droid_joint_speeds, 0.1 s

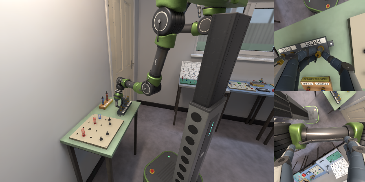R joints 3 81 130 2 110 -1, 249 -232 1642, 0 0 -100, 100 0 0, 126, tips 0 -75 146, 12 74 147, -12 74 147. L joints 2 7 79 -28 -91 -78, 496 259 905, 5 -19 -98, -21 96 -19, 14, tips 0 16 145, 12 -16 146, -12 -15 147. Torso joints 833. Base. Camera -365 775 1537, 70 -57 -43, -63 -78 2

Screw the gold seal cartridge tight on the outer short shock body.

[0.00, 0.00, 0.00, 0.00, 0.00, 0.00, 0.00, 0.000, 0.000, 0.000, 0.000, 0.000, 0.000, 0.000, 0.000, 0.000, 0.06, 0.10, -0.13, 0.54, -0.74, 1.82, 0.87, 0.000, 0.000, 0.000, 0.000, 0.000, 0.000, 0.000, 0.000, 0.000, 0.000, 0.000, 0.000, 0.00]
